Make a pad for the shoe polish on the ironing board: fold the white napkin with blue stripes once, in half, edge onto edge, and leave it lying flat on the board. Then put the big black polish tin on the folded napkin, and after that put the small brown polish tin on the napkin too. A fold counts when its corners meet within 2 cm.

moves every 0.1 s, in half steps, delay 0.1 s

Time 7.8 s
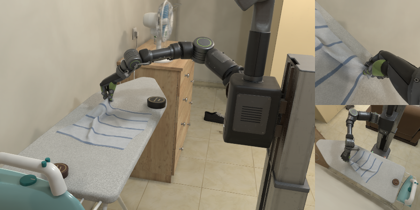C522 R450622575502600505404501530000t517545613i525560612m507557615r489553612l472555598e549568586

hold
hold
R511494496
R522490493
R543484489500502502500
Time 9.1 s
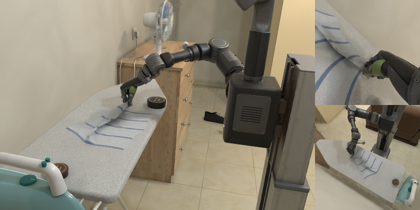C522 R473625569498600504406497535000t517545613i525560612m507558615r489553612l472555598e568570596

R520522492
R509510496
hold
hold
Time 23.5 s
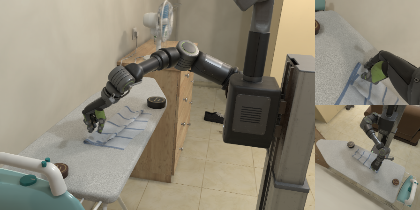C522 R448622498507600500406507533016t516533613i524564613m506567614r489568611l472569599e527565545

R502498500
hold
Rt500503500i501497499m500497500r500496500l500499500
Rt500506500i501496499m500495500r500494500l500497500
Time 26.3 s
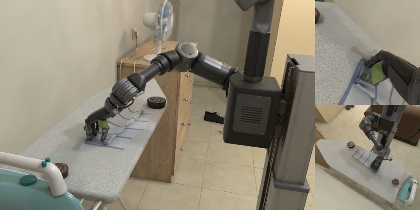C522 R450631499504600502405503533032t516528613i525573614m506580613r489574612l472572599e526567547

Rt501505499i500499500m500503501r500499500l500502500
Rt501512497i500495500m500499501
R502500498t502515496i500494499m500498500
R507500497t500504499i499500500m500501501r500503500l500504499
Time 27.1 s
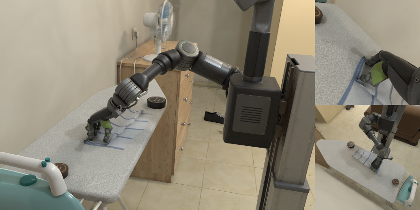C522 R453631498502600502405502532046t516522613i525581614m506587614r489583612l472580598e527566548

Rl499506498
hold
Rm500499500
R502500498i501504499l499504499
R509500496500500500500t500493500i501509498m500505500r500506500l500506498
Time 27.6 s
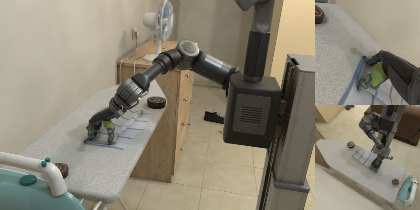C522 R454631498502600502405502533058t516513613i524584613m506590614r489588612l472584597e527565548

R516500493t500488500i501514497m500512500r500511499l500509496
R518500494t500486500i500515496m500514500r500512498l499511495
R515500495m500514499
R509500496m500510499
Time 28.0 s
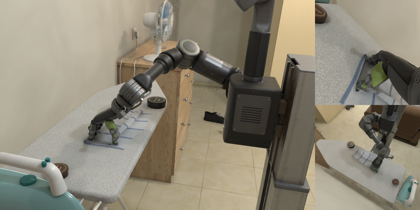C522 R456631497502600502405501533078t516503614i525595611m506600614r489598611l472592594e528564548

hold
Rt501500500m500498500
Rm500494501
Rm500494501
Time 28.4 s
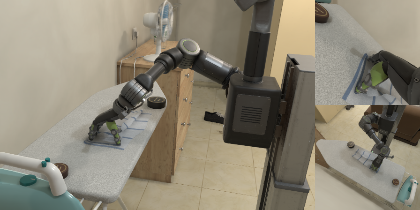C522 R457631496502600502405502533083t516498613i525597611m506609613r489602610l471597591e528564548

hold
Rm500497500
hold
hold
hold
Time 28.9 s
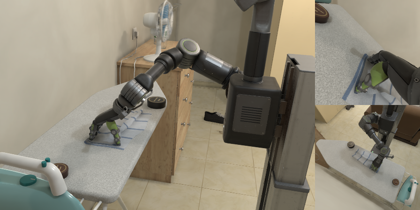C522 R457631496502600502405502533083t516498613i525597611m506602614r489602610l471597591e528564548

R502498498503500507500
R505496497505500513500m500499501
R505496495504500511500
R506498493m500501500
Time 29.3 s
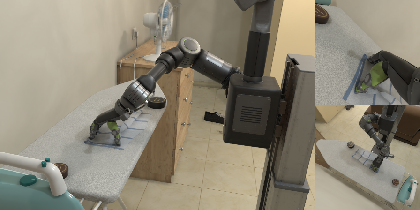C522 R457631496496600504406495532083t516498613i525597611m506602614r489602610l471597591e528563548

R509500490
R512500484
R514500483
R514500483t500499500
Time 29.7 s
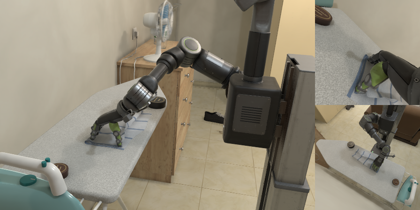C522 R459631494496600504406495533083t516498613i525597611m506603614r489602610l471597591e528562547

R511500486
R507500489
hold
R503500497
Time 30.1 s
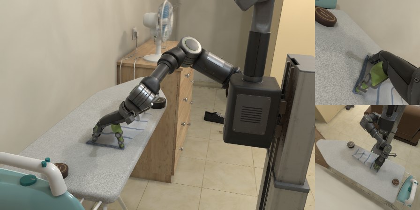C522 R461630491496600504406495533083t516498613i525597611m506603614r489602610l471597591e528562545

Rt501499500
hold
hold
hold
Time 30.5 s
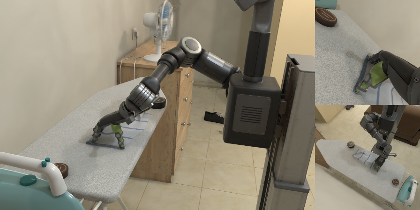C522 R461630491496600504406495533083t516498614i525598610m506603614r489602610l471597591e528562545

hold
Rt501499499
R502494498t501505500i500495502m500495500r500491501l501497502
R502484498
R504466501t500505500m500495500r500492501
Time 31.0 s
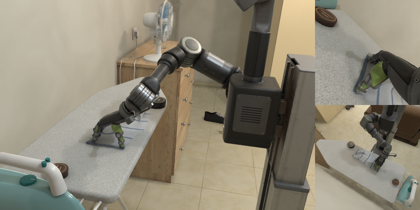C522 R461630491496600504406495533083t516499613i525597611m506602614r489599610l471597591e528562545

R505450505t500504500i500497501m500495500r500494500l500497501
R506450520t500504500m500495500r500494500
R509462541500500498500t500505500i500498501m500495500r500495500
R509476559i500496501m500495500r500494500l500502499
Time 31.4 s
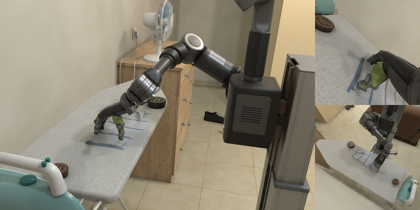C522 R462622493496600504406495533072t517505613i525592612m506595614r489589611l471592593e531558548

R507488567499500496500t500504500i500496501m500495500r500494500
R509494570499500496500t500504500m500495500r500494500
R509496570499500496500t500504500i500496501m500495500r500494500
R509496570t500504500i500495501m500495500r500495500l499503499
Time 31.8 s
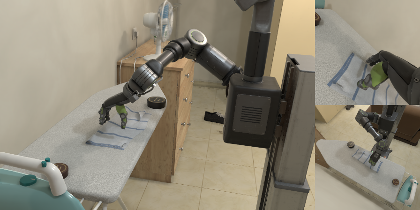C522 R463619506498600503405497533062t517510613i525588613m506589614r489582611l471594592e535556559

R509496570501500496500t500504500m500495500r500495500
R507496569499500496500t500504500i500496500m500495500r500495500l500502499
R507496569t500504500i500495500m500495500r500495500
R509496570498502498500t499504500i500494500m500495500r500495500
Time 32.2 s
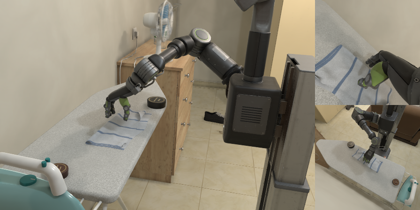C522 R465618521501600502405500532052t517514613i524582614m506583614r489576611l470597591e541557570

R511498568501500496500t499504500i501494500m500495500r500495500
R511500568501500496500t500504500i501494500m500495500r500495500
R511500568t500505500i500494500m500495500r500495500
R514502567498500498500t500505500i500494499m500495500r500495500
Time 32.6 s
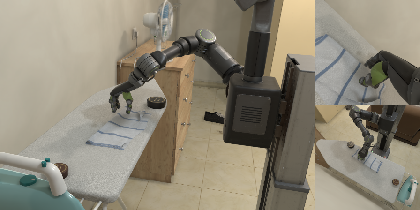C522 R467618536503600502405502532039t516519613i525571614m506577614r489569611l471597591e549559580

R517506568499500496500t500505500m500495500r500495500
R517508568t500505500m500495500r500495500
R518508564501500496500t500505500i500501500m501495500r500495500
R518508564499500496500t500505500m501495500r500496500
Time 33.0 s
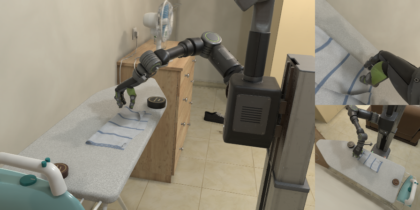C522 R470619551504600501405504532028t516524614i525565613m506570614r489563611l471597591e557562588

R518508566t500505500m500495500
R516508557500500498500t500505500i500502501m500495500
R512504538500500498500t500505500i500506501m500495500
R506502520t500506500i500506501m500495500
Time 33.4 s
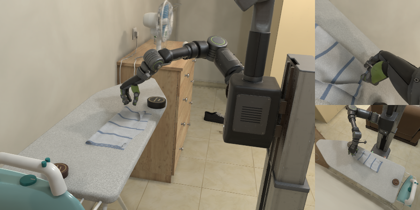C522 R474621564507600500406506532020t516530614i525567613m507564614r489560611l471597591e565567594

R503500507t500505500
Rt500505500
Rt500506500
Rt500504499i500498500m500499500r500501500
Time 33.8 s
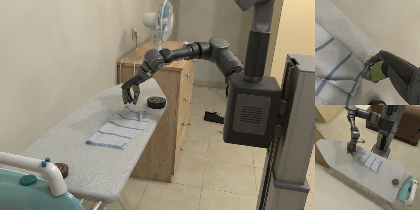C522 R475622567507600500406507532014t516536614i525573614m507560614r489560611l471597591e567568595

Rt501514495i499492499m500496499r500501500l500499500
Rt500502500i500495500m500499500r500499500l500497502
Ri500496500m500501500r500499500l500496502
R499500496i501497499l500496502
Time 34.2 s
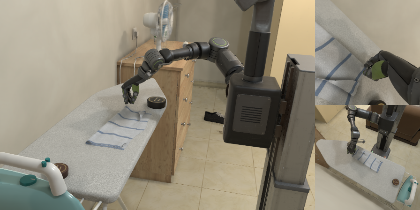C522 R475622567507600500406507532001t517545611i524567613m507557614r489560611l471595593e567568595

Ri500495499
Ri500498500
Ri500501500l501497501
Ri500499500
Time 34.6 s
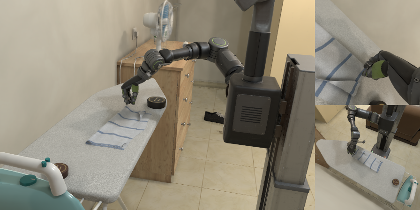C522 R475622567507600500406507532004t516541614i525563613m507559614r489559611l471591594e566568595

R502508498i500495499
R503520497t501511496i500496499m500497499l500494502
R503530497t500501500i500498500m500499500l500501500
R503534497t500498500m500501500l499490503
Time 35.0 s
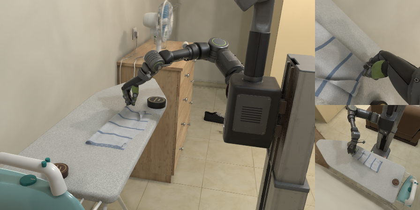C522 R475624567507600500406507532000t516543613i525560612m507559614r489559611l472587596e566569595

R503530497m500501500l501477503
R505524497m500501500
R503514497l501485501
Rl500494500
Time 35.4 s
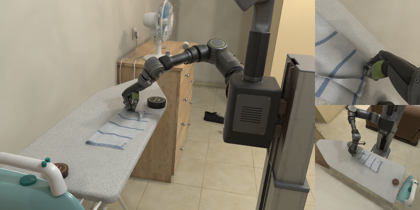C522 R475630567507600500406507532001t516541613i525558612m507559614r489559611l472568599e566570595

R500500498500500498500l500497500
Rm500501501
hold
hold
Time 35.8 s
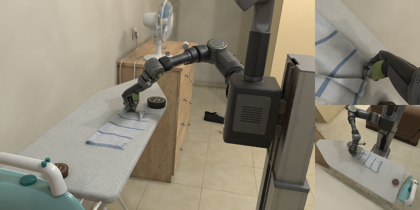C522 R475631566508600500406507532002t516541613i525558612m507559614r489559611l472562599e565570595

R507502497501500504500t500497500i500505501m500505501r500504500l500503500
R511502496503500507500t500491500i500510502m500512501r500506500l500507500
R513502497503500507500t500486500i500515502m500519500r500510500l500510500
R511502496m500518499l500509500
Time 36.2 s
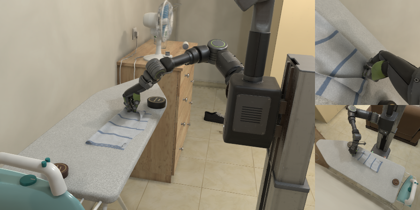C522 R476631566505600501405505532008t516538613i525562613m506562614r489562611l473563599e567571596

Rt500493500m499515499r500509500
Rm499510500l500506499
Ri500501500m500506501
Rm500503501
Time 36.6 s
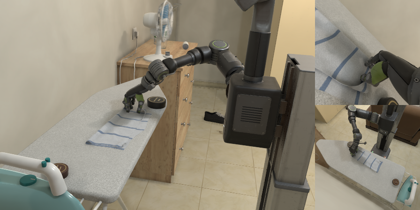C522 R478631566504600502405503532032t516527613i525573614m506578613r489573611l473572599e568572597

Rm501502501
Rt500505499i500498500m501502501r500497500l499500500
R500500498t501506499i500498500r500498500
R505500497t500499500i500504500m500504501r500503501l499506499
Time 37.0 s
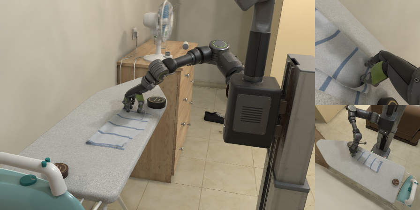C522 R478631566504600502405503532032t516528613i524572614m506579613r489573611l473572599e568571597

R509500496500500502500t500488501i500512500m500507501r500512500l500511498
R511502496t500482501i500516499m500508500r500513500l500515497
R511502498m500507500r500512499
Rm500506500l500507498
